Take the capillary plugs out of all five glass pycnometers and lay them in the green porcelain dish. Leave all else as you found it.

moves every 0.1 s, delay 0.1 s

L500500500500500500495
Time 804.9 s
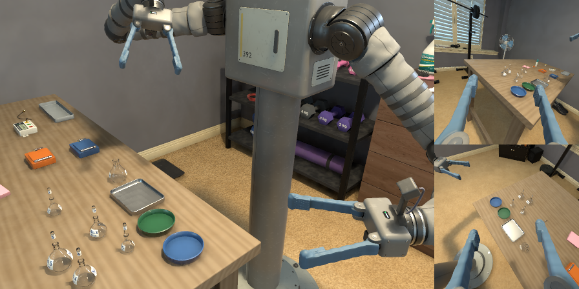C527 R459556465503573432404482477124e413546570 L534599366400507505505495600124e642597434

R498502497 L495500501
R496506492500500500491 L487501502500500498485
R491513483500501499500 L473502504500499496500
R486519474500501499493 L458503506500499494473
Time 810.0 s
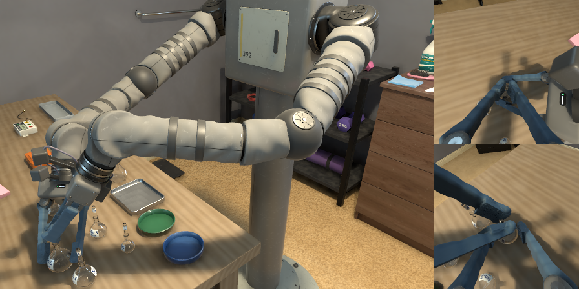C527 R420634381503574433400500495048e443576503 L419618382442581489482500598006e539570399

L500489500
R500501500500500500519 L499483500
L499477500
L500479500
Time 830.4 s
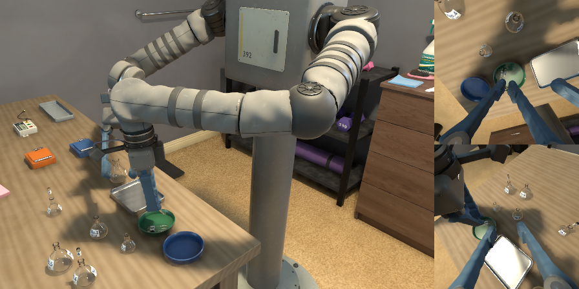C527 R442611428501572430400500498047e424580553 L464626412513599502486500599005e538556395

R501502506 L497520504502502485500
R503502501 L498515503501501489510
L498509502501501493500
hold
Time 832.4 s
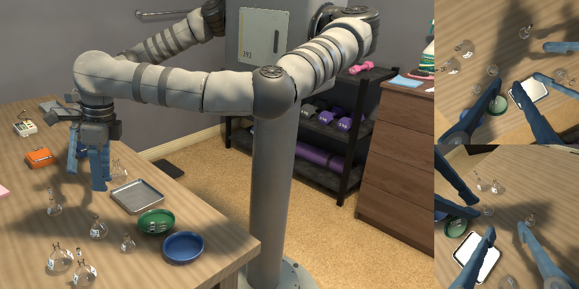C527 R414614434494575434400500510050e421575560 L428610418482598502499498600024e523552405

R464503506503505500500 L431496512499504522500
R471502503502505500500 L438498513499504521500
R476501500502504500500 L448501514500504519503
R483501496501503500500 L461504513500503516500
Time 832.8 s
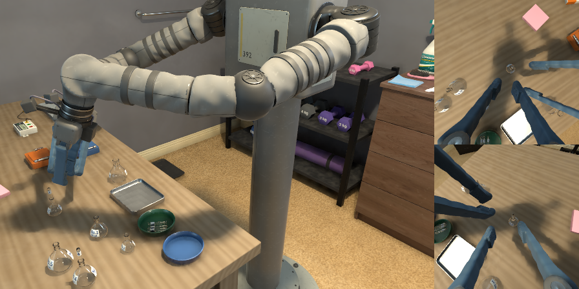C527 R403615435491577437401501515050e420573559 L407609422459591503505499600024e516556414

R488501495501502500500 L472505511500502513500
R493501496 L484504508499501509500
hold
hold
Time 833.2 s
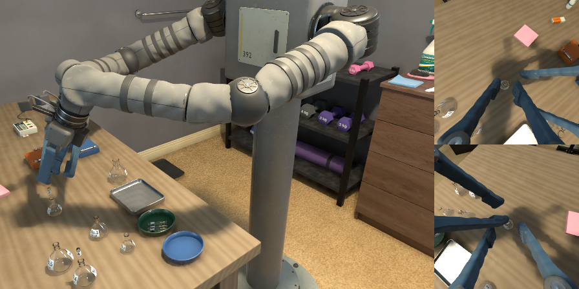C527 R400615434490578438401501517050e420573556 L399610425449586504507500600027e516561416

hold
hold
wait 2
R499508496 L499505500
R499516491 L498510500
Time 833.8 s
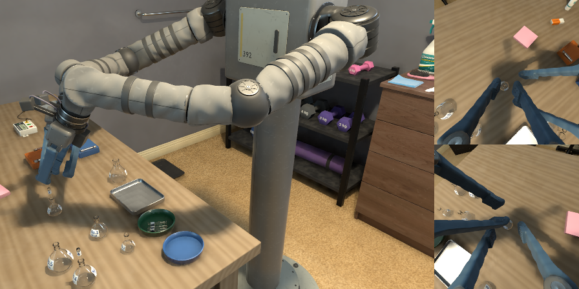C527 R400615434490578438401500517050e420573556 L399610425448586504507500600027e516561416

R498529483 L497517500
R497536478 L496522500
R497539478 L496523500
R497535480 L496521500
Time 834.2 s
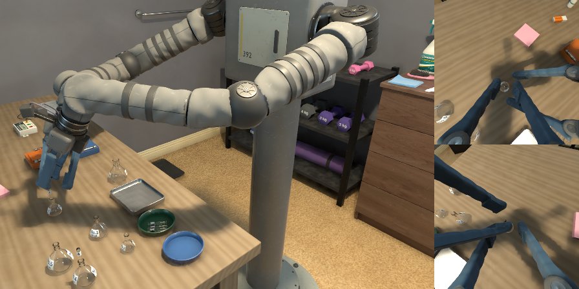C527 R399623429490578438401501517050e422576551 L398615425449586504507500600027e515563418

R497526485500501501500 L496515501
R498518489 L498511501
R499510495 L499506500
R500505498
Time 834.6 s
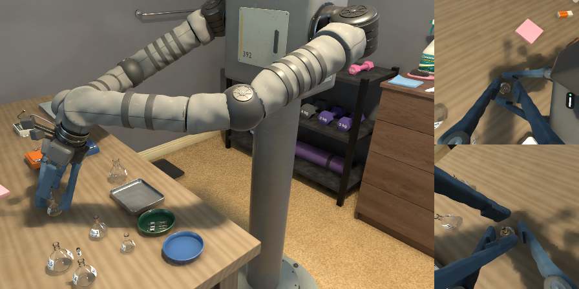C527 R398633423489578438401500517050e425580544 L397621425449586504507500600027e514565421

hold
R500500500500500500476 L500500500500500500473
hold
hold
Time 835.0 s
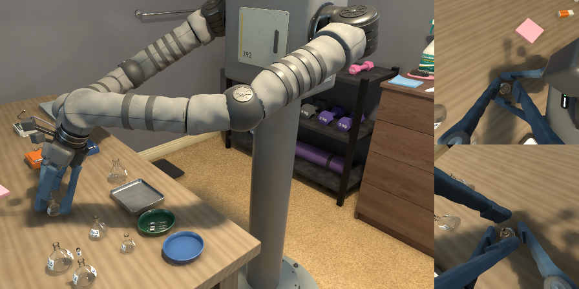C527 R398634422489578438402500517050e426581544 L397622425448586504507500600027e514565421

hold
hold
hold
hold
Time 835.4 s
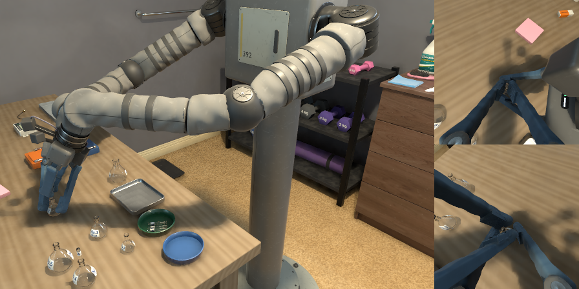C527 R398634422489578438402500517031e426581544 L397622425448586504507500600006e514565421

hold
R500500500500500500490 L500498500
L500495500
L500489500
R500501501500500500520 L499483500
L499477500
R500503500 L500476500e499491496
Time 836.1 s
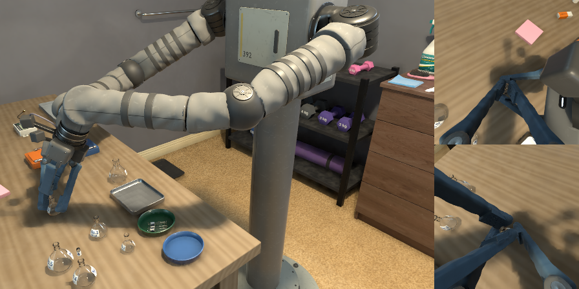C527 R398634423489578438402500517031e426581544 L397618425448586504507500600006e514563420

L501484500
hold
hold
hold
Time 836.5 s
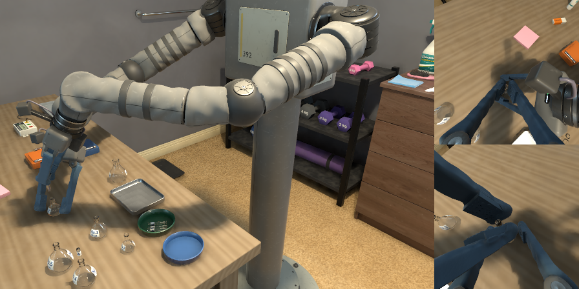C527 R398634422489578438402500517051e426581544 L397613425448586504507500600006e514562419

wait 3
R500494504 L508501499500500497500
R501487508 L519501497500499494500
R502475514 L535500494501498490500
R504467519 L548500493501497486500
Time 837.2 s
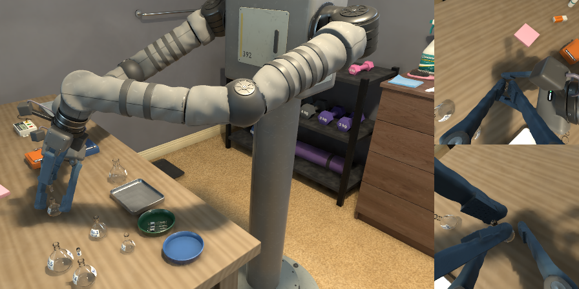C527 R398632424489578438402500517051e424580547 L401613425452588503506500600006e516561416

R504462521 L559501491501497483500
R504463521 L564501491501496480500
R503470517 L568501490501496478500
R502479512 L569500491501496477500
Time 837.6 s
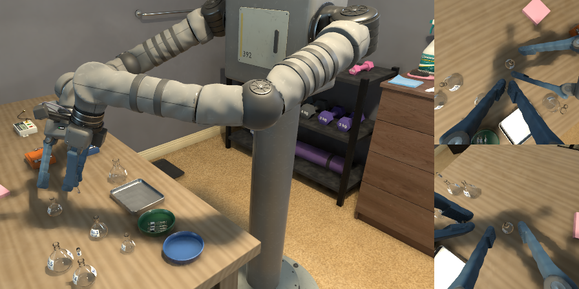C527 R399619431489577438402500518051e421574555 L421613422469595502502499600006e524557406

R501488507 L569500491501496476500e514482482
L569502491501495475500e513484485
L566508491501495475500
L562516491501495476500
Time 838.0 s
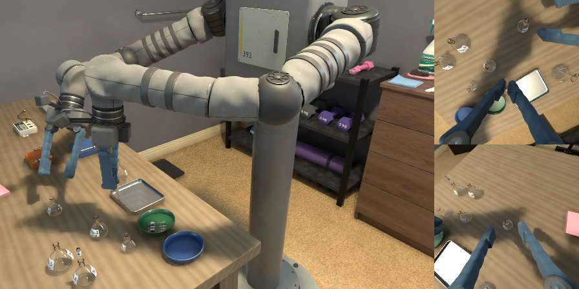C527 R400615434489578438402500518051e420573556 L444614419495600502496498600006e530552399

L550526493501495478500
L537533495501496480500
L523535497500497482500
L513532499500497485500
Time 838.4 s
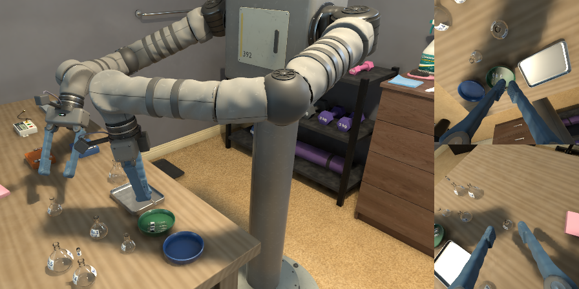C527 R400615434489578438402500517051e420573556 L461623416520598504490498599006e529553400

L506525500500498490500
L503518500500499494510
L501510500
hold
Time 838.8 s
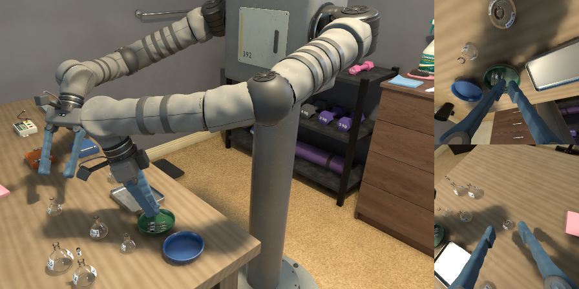C527 R400615434489578438402500517051e420573556 L463631416532595504488499599006e524555405

hold
hold
hold
hold
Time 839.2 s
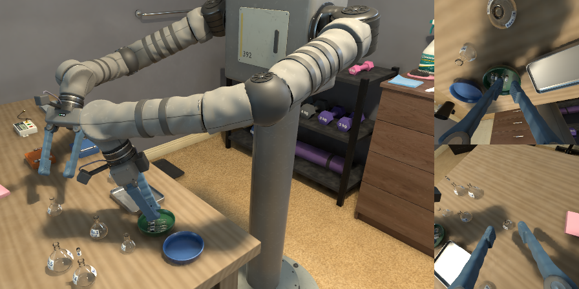C527 R400615434489578438402500517051e420573556 L463632416532595504488500599016e524555405

R504500494 L499492500500501505500
R509499487500499500503 L499482499500502510500
R517498476500498500500 L497467495500503515500
R524498467501498500505 L495455490500503517503e533488472
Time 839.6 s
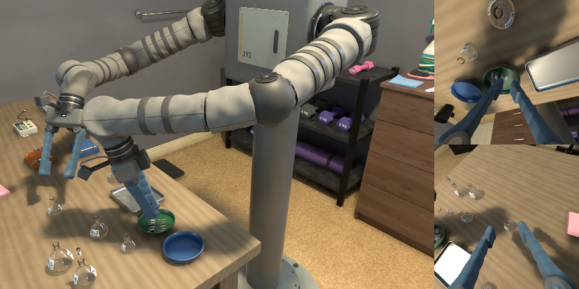C527 R401615432489578438401500517051e420573555 L463630416528596504489499599016e527554402

R530498458501497500500 L488450479500503519500
R533498453501497500500 L483452467500503520505
R534498452501496500500 L476463456500504522500
R534498452501496500504 L473474449500505522508
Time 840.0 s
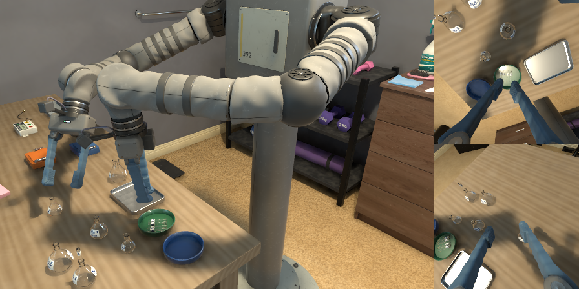C527 R410614419492578438401500514056e422573542 L460614410506600502493498600016e538550393

R535497451501496500500 L471485445500505523500
R534497451501496500500 L470490443499504523500
R534497452501496500500 L470493444499504523500
R532497455500496500500 L471495448499504523500
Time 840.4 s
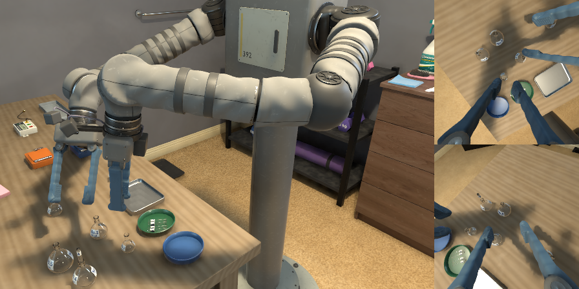C527 R422614402495579439400500509060e427571524 L450606391479598503500497600024e546551389

R529498460500496500500e522497460 L473498455499504522500e514524500
R525498465 L477503464499504521500
R519499471500498500500 L482508476499503519500
R514499478 L488512486499502516500
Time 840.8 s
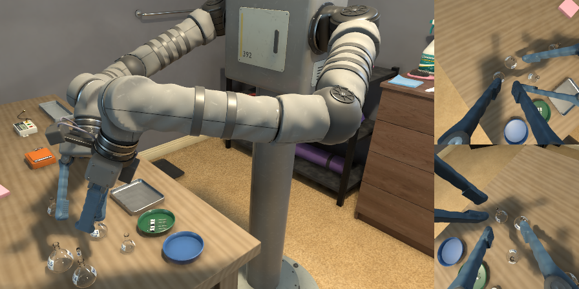C527 R434613386498580440400501504060e436569507 L439605374453588504506498600024e552560388

R507499486 L493510493499501511500
hold
R500500498
hold
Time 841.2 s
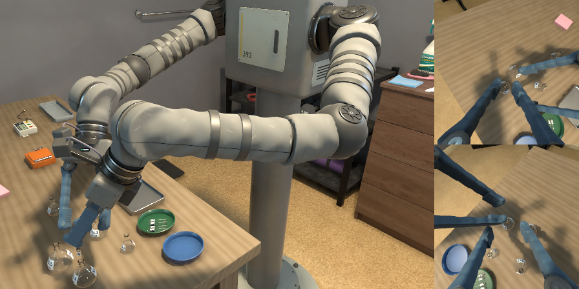C527 R436612381498580440400500503060e438568504 L437608371443582504508500600024e555564389

hold
R501508496 L499505501
R500518491 L498510501
R500532484 L496518501
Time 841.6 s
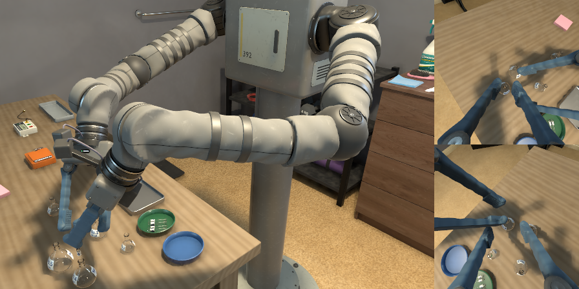C527 R436615380499580440400501503060e440569503 L437609372443582504508500600024e555565389

R499541479 L495522500
R500543478 L495523501
R500539480500500501500 L496520500
R499529485 L497515500
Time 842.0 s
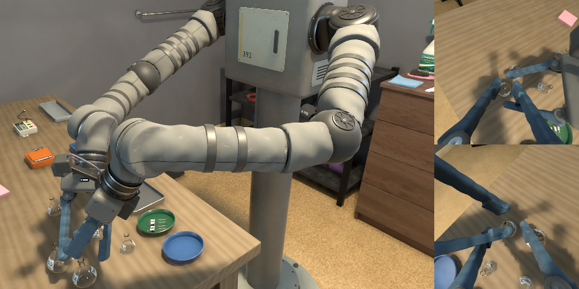C527 R436627373499580440400501503060e447571497 L435616372443582504508500600024e553567391

R500520490 L498511501
R499511494
L500503500
R500502499
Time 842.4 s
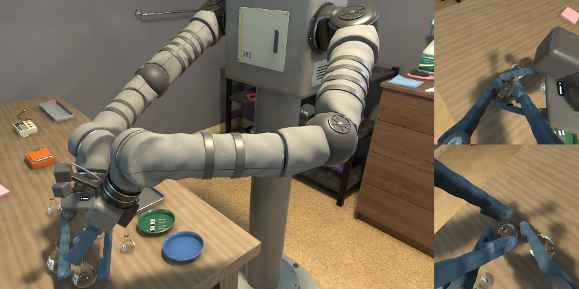C527 R436634370498580440400500503060e454571490 L435619372443582504508500600024e552569392

R500500500500500500477 L500501500500500500476
L500500500
hold
hold
hold
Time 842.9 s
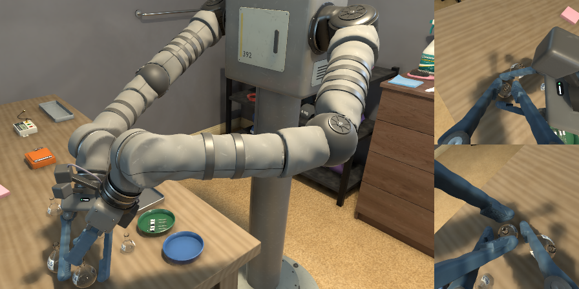C527 R436634370498580440400500503049e454571490 L435619372443582504508500600006e552570392

hold
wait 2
R500500500500500500490 L500498500
L500494500
L500488500
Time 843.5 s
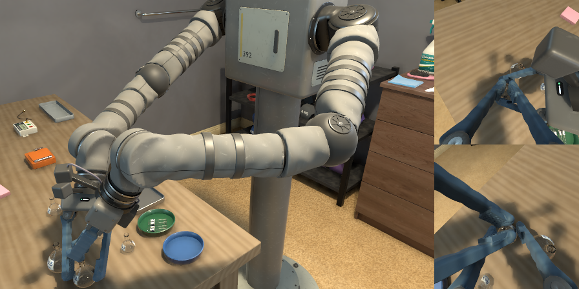C527 R436634370498580440400500503043e454571490 L435619372443582504508500600006e552569392

R500502501500500500519 L500482500
R500503501 L500478500
L500478500
L500485500
